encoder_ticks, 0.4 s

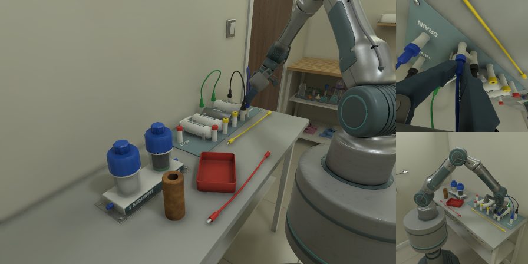R joints 24 39 99 39 42 -98, 614 -145 95, 28 34 -90, -71 70 4, 12. Torso joints 150. Base. Camera -206 664 508, 75 -48 -46, -54 -84 0
2320,2486,3179,2497,2523,928,12,150,0,0,2048

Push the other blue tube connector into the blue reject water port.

2318,2499,3179,2501,2516,923,0,149,0,0,2048
